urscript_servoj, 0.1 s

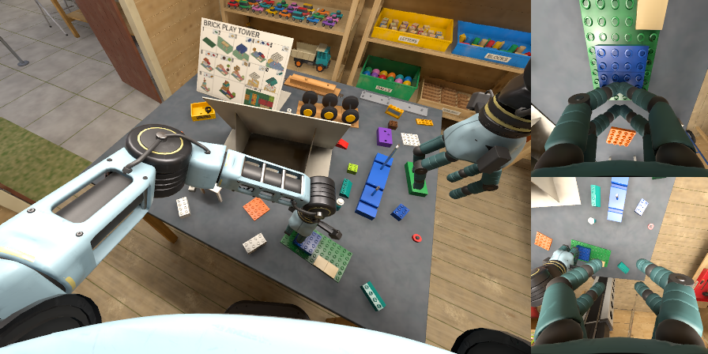R joints 116 78 -100 127 -76 100 -26, 364 -291 1130, -1 0 -100, -25 -97 1, 44, tips 19 -30 131, 19 30 131, -19 30 131, -19 -30 131. L joints 75 -4 -111 83 -107 73 -119, 362 -76 846, 5 7 -100, -85 53 -1, 0, tips 18 5 131, 19 -4 130, -19 -4 131, -19 6 131. Torso joints 777. Base. Head 4 56. Camera 125 2 1465, 55 4 -83, 7 -100 0
servoj([2.0249, 1.3596, -1.7465, 2.2183, -1.3308, 1.7369, -0.4488]) # right
rq_move(155) # right
set_thumb([0.019, -0.030, 0.131]) # right
set_index([0.019, 0.030, 0.131]) # right
set_middle([-0.019, 0.030, 0.131]) # right
set_ring([-0.019, -0.030, 0.131]) # right
servoj([1.3012, -0.0626, -1.9401, 1.4453, -1.8668, 1.2678, -2.0761]) # left
rq_move(255) # left
set_thumb([0.018, 0.005, 0.131]) # left
set_index([0.019, -0.004, 0.130]) # left
set_middle([-0.019, -0.004, 0.131]) # left
set_ring([-0.019, 0.006, 0.131]) # left
set_torso([0.777])
set_base([0.000, 0.000, 0.0000])
set_head([0.0719, 0.9781])

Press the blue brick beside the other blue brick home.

servoj([2.0257, 1.3605, -1.7459, 2.2215, -1.3302, 1.7370, -0.4465]) # right
servoj([1.3407, -0.0520, -1.9132, 1.4920, -1.8417, 1.3076, -2.0624]) # left
set_thumb([0.018, 0.013, 0.130]) # left
set_index([0.019, -0.007, 0.128]) # left
set_middle([-0.019, -0.008, 0.128]) # left
set_ring([-0.019, 0.008, 0.128]) # left
set_base([0.000, 0.000, -0.0001])
